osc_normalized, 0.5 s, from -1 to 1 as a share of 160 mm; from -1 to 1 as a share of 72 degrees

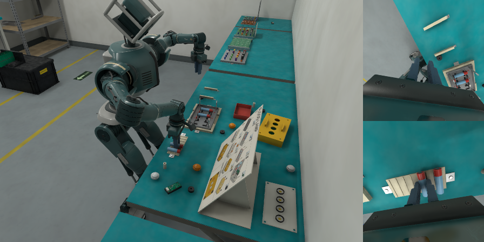R 330 -194 21, 1 0 -100, 0 -100 0, 17. L 272 378 150, 1 -1 -100, 78 -63 1, 22. Base. Camera 644 -1100 826, -25 78 -57, 95 32 2

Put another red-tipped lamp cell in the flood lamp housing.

[0.008, 0.040, 0.154, 0.000, 0.000, -0.151, 0.99, 0.000, 0.000, 0.000, 0.000, 0.000, 0.000, 0.61, 0.000, 0.000, 0.000]
